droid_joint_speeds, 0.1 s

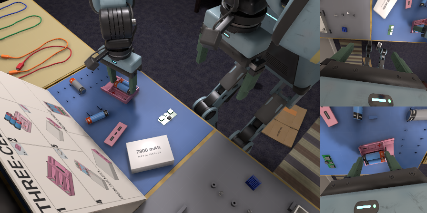R joints 135 31 -110 100 -81 75 45, 518 -137 38, 0 0 -100, 37 -93 0, 64. L joints 149 33 -88 111 117 -97 80, 417 114 241, 0 0 -100, 0 -100 0, 110. Torso joints 334. Camera 731 326 595, -37 -48 -80, -82 57 4

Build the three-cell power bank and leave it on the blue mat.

[-0.09, -0.03, -0.03, -0.03, -0.07, -0.07, 0.02, 0.51, -0.01, 0.00, -0.01, -0.02, -0.01, 0.00, -0.01, 0.00, 0.000]
